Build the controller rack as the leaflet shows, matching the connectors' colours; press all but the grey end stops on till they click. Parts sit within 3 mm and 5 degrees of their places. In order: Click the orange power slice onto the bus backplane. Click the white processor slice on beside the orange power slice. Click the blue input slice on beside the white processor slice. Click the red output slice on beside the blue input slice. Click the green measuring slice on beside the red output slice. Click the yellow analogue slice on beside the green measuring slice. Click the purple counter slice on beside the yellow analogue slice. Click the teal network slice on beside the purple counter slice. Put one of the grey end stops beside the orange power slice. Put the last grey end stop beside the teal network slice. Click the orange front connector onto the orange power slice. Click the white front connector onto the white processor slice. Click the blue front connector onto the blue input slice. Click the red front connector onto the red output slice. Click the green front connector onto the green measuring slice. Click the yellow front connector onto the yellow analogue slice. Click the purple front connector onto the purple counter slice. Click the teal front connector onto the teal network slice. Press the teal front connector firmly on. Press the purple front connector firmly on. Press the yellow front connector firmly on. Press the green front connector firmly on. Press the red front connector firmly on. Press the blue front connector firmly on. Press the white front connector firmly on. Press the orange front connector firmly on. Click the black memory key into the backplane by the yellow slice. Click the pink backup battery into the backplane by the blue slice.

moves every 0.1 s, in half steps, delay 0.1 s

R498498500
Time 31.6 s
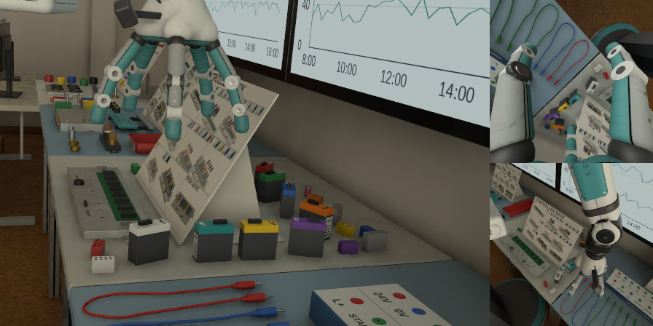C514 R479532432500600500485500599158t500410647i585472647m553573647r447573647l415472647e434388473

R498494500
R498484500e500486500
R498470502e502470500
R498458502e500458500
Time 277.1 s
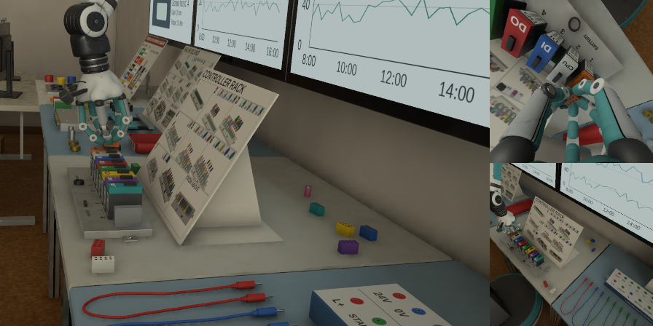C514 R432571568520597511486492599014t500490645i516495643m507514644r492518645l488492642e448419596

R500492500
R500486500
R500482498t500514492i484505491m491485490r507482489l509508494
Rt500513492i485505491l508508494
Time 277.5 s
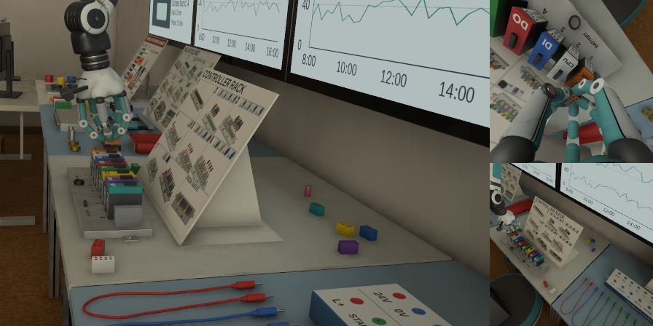C514 R432569568520597511486492599015t500490645i516495644m508514644r492518645l488492642e448418596

Rr507483490
hold
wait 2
R494502496498498498500
R490504494494496496500
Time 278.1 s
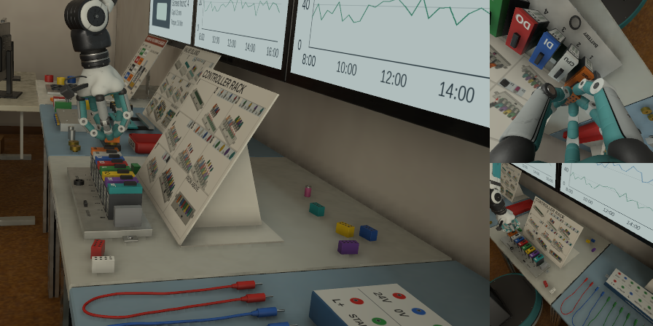C514 R432569568520597511486492599015t500489646i517495644m508514644r492518645l488491642e448416596

R490504496496498498500
R494504498
R498504498
R500504496
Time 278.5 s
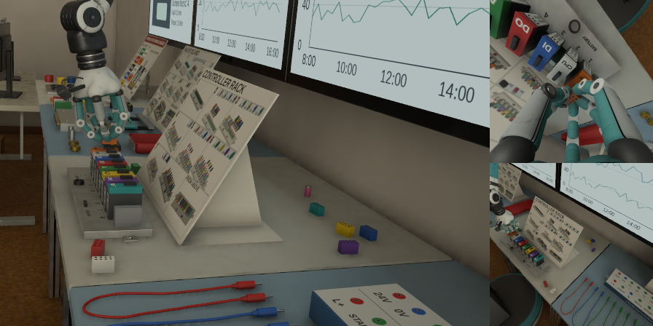C514 R431570568522597508484495599015t500489646i517495644m508514644r492518645l488491642e444418599

R500506496
R500508498
R498508498
R498508498t500516490i482505489m490483488r509481488l511509492
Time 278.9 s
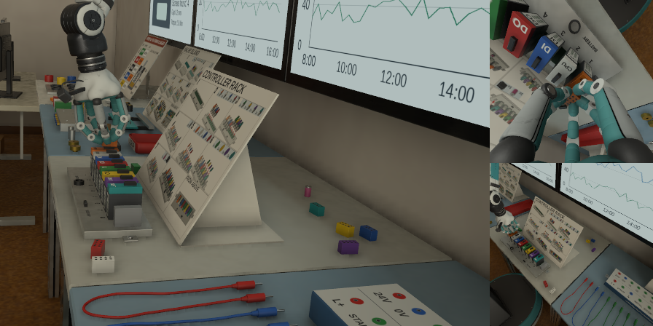C514 R431571567522597509484495599015t500489646i517495644m508515644r492517645l488491642e445420599

Rt500517489i479506487m488481486r510479486l514510490
Rt500519487i477507484m487479484r512477484l516511488
hold
Rr511477484
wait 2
R500508498
R500512498
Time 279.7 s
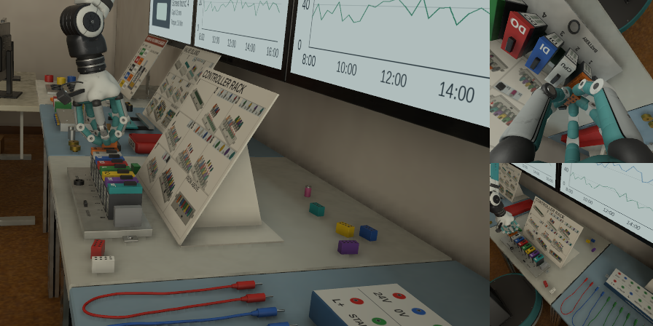C514 R431572567522597509484495599014t500490645i516495643m507515644r493517645l488491642e444420599

R500514498
R500514498
hold
Ri479507486r512477484
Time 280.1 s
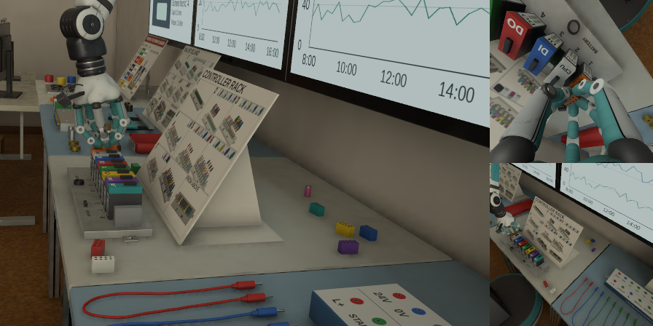C514 R431573567522597509484495599014t500490645i516495643m507515644r492517645l488491642e444422599

R500504498
R498498498
hold
hold
Rt500514491i483505489m491483489r509482488l512508491
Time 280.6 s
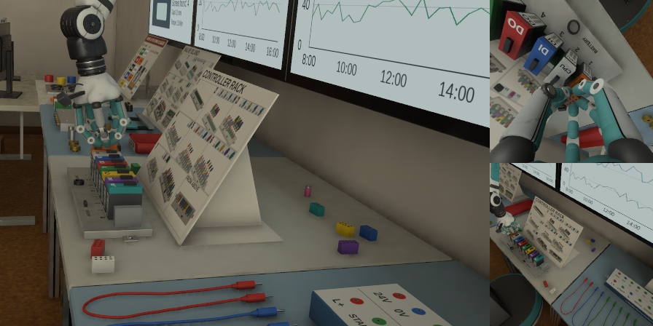C514 R431573567522597508484495599015t500489645i516495644m507515644r492518645l488491642e444421599

Rt500505497i494502497m497494497r503493497l504503497
Rt500499500i501500500m500501500r500500501l499500500
Rr500501500
Rm500500499
R500500498t500500499i501500500m501500500r499500499l499500500
Rt500499499m501500500r499500499
hold
Rt500499500i501499500m501501500l499500500
R500498498t500497500i503499500m503503500r497502500l496500500
R500496498t500499501i502499500m502502500r498501500l497500500
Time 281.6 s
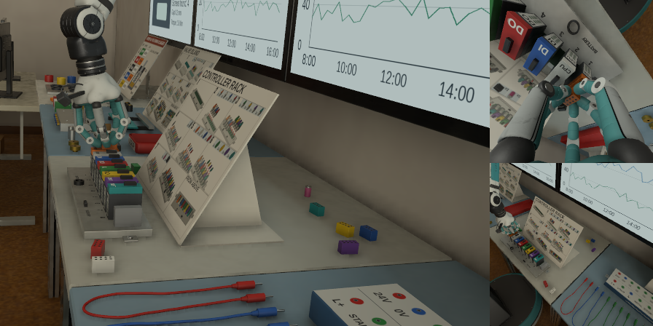C514 R431573567522597508484495599020t500487645i518495644m508517644r491520645l485490642e444421599

R498494498t500493501i506498501m505504501r495504501l491500502
R498492498t500490501i507498502m505504502r495503501l491500503
R498492498i506498502m505503502r495502501l492501503
R500490496r497500501l495501503
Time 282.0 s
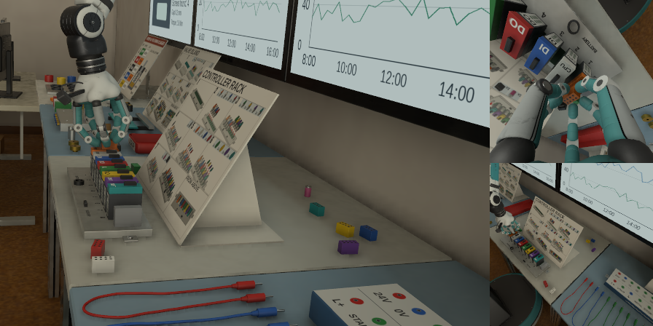C514 R431572568522597508484495599031t500480646i523493645m513521645r487523646l478490644e444420599

R500488496t500497500i501499501m501499501r499499501
R500486498i499500501r500498501l500501501
R498490498
R498496498l502501500
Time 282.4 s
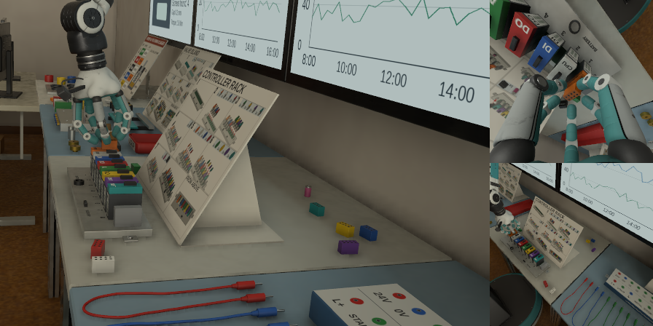C514 R431569567522597508484495599037t500474646i526491646m515521647r484523647l473491647e444418599

hold
Ri499500500
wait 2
R500484488498500502500t500496500i503499500m503503500r498503500l496499500
R502470474496498504500t500495500i505499500m503504500r497504500l495499500
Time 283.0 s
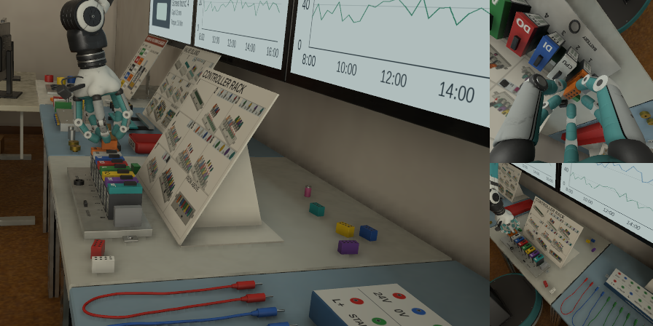C514 R431569567522597508484495599036t500474646i525492647m515521647r485521647l475492646e444417599

R509472450496496506500
R513482430494494510500
R515490424494494510500
R515496426496494510500
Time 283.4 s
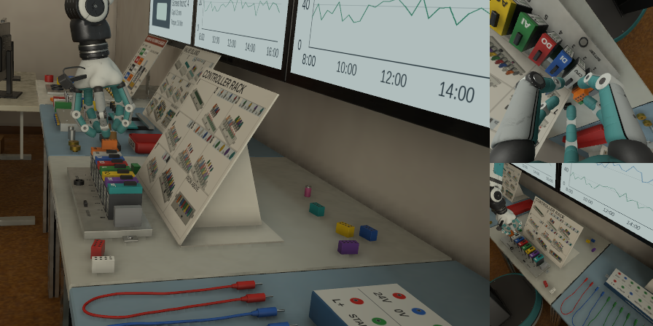C514 R433564558517598505482498598045t500469646i529491647m518524647r482525647l471491646e458412585

R513500426496494510500
R513504426496494508500
R515506424496494506500
R515506422494496506500
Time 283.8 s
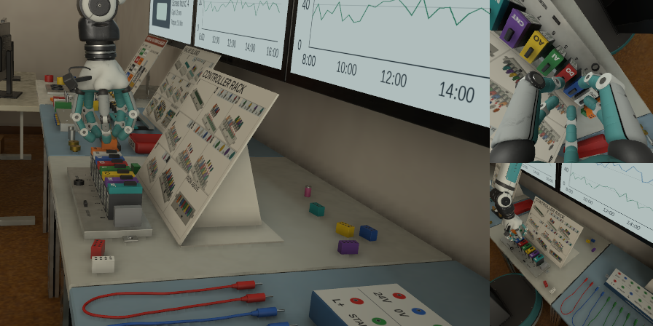C514 R436564542509600503477499597046t500469646i530491647m518525647r482525647l471491647e476412554

R515506420494494506500
R517508418496494504500
R517510416498494504500
R517510410498494504500
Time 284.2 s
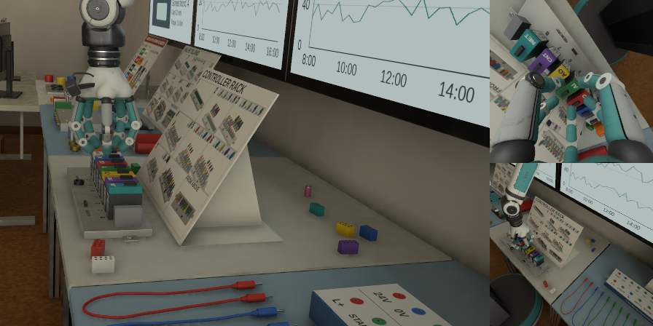C514 R440566524505600500473501596046t500469646i530491647m518525647r482525647l471491647e479411521

R521510404498492504500
R523512396498492504500
R523516386500492504500
R524518378500492504500
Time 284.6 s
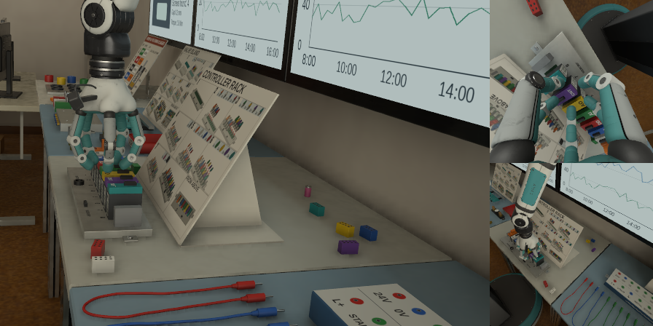C514 R445569503502600500467501595046t500469646i530491647m518525647r482525647l470491647e471409490

R526518374500494504500
R526520376500500502500
R526522380502506502500
R523526388502510502500
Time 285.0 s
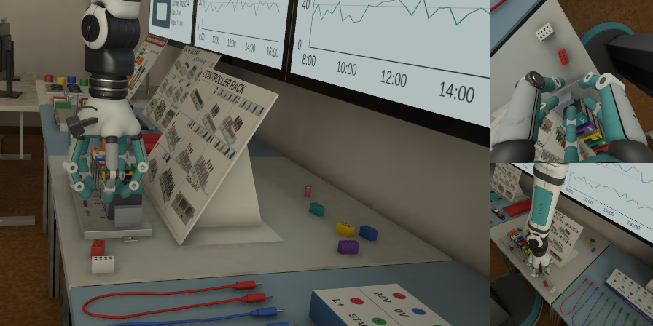C514 R451573476500600501464499593046t500469646i530491647m518525647r482525647l470491647e457409469

R519530408500512502500
R515530432500510502500
R513526458500506500500
R506520478
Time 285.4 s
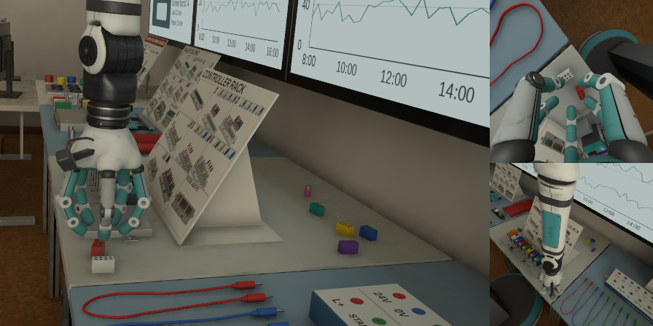C514 R455580455498600503471497596046t500469646i530491647m518525647r482525647l470491647e450416461

R502510492
hold
R498498502500500500500
hold
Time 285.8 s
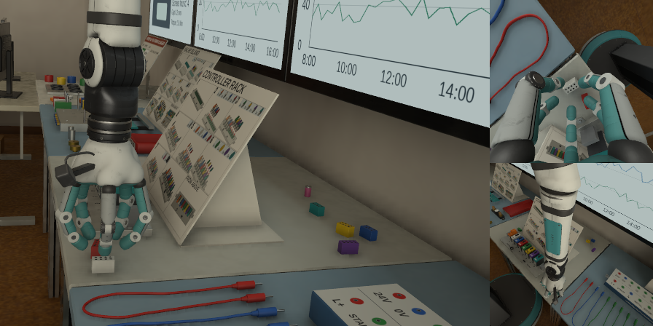C514 R456583452498600503472497596046t500469646i530491647m518525647r482525647l470491647e449419460

hold
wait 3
R500498506
hold
hold
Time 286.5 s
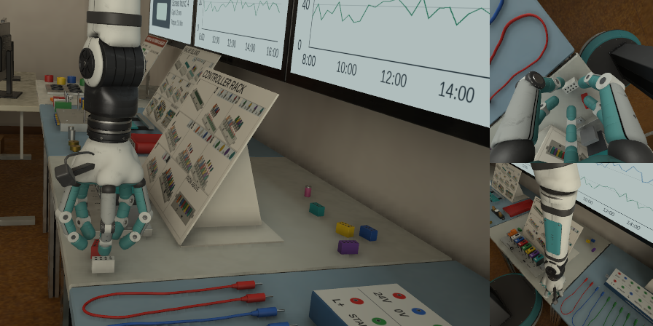C514 R456583452498600503472497596046t500469646i530491647m518525647r482525647l470491647e449419460

hold
R498514502502502502500
R500528504506502504500
R500530504
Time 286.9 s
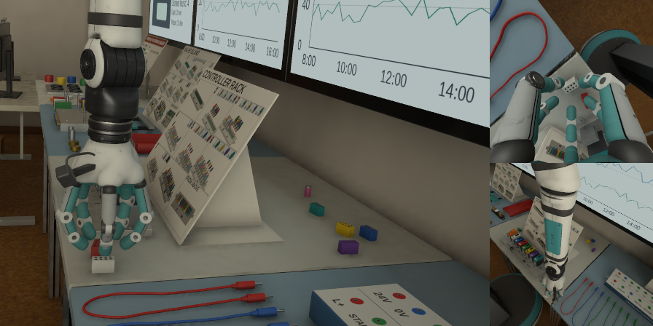C514 R456584452497600503473496596046t500469646i530491647m518525647r482525647l470491647e450420460

R500526502
R498520502
R500510502
R498504502
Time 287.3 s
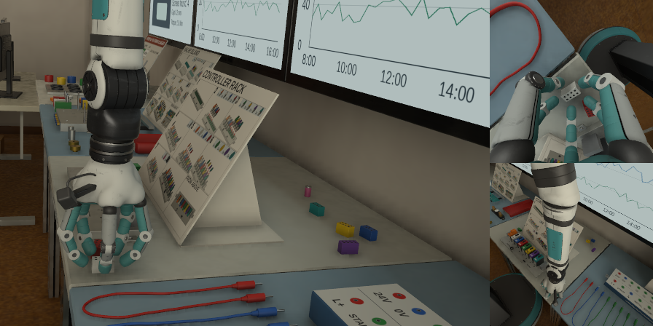C514 R456590453496600506473493596046t500469646i530491647m518525647r482525647l470491647e450427460

hold
hold
Rt500501500i498500500m499498500r502498500l502500500
Rt500504500i495501500m497496500r503495500l505501500
Rm497496500r503495500
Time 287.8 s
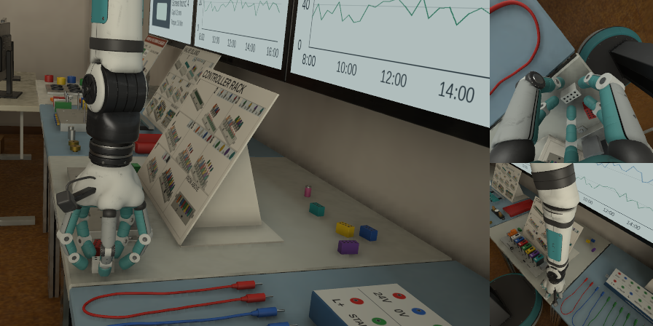C514 R456591453496600505473494596044t500469646i529491647m518524647r482525647l471491647e450427460

Rt500504500i495502500m497496500r504495499l505502500
Rt500504500i495502500m497496500r504495499l505502500
Rt500504500i495502500m497496500r504496500l505502500
Rt500504500i495502500m497496500r503496500l505502500
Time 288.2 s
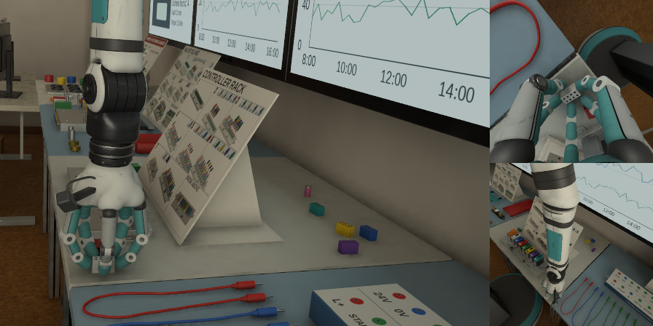C514 R456591453496600505473494596032t500475646i523493647m514519647r487519646l477493647e450427460

Rt500504500i499500499m497495499r503496500l500500499
Rt500504500m497495500r503495500l500499499
Rt500504500m497496500r503496500l500499499
Rt500504500m497496500r503496500
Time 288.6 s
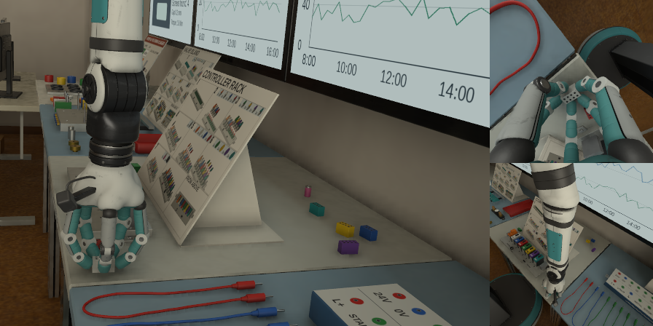C514 R456591453496600505473494596021t500479646i523493647m511514647r490514647l477493647e450427460

Rt500504500m496496500r503495500
Rt500504500m496496500r503495500
Rt500503499i495502498m497496497r503495497l505502498
Rt500511494i484505492m491487490r510486489l516506492
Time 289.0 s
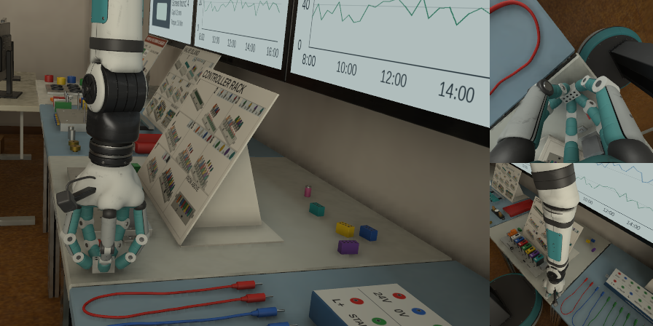C514 R456591453496600505473494596014t500482647i523492647m508512648r492511648l477492647e450427460

Rt500518488i474508484m486479481r515478480l526509484
R500496502t500520487i472509482m485477480r516477479l528509482
R500492502t500520487m486478481
R498486502m486479482r514478481l527507483
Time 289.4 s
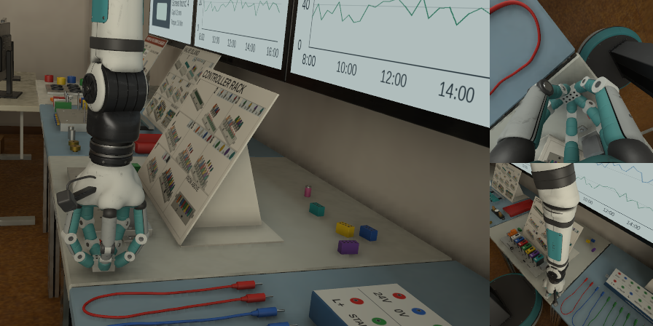C514 R456590453496600505473494596010t500484646i521494646m507510645r494510646l479494646e450427460

R498476502i473508483
R498468502
R498478502
R498492502
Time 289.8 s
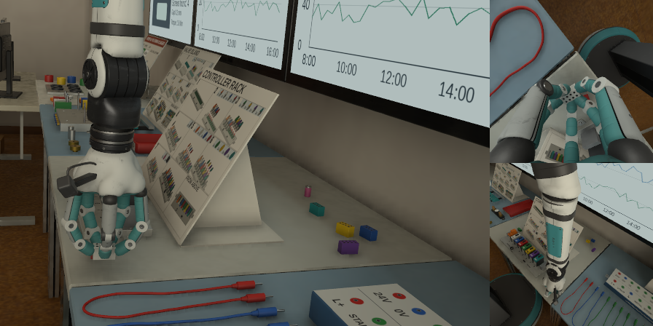C514 R456585453496600505473494596010t500484646i521494646m506510645r494510646l479494646e450423460

hold
Ri473507483m487479483
R498496502
R496484512
R494470526498502500500
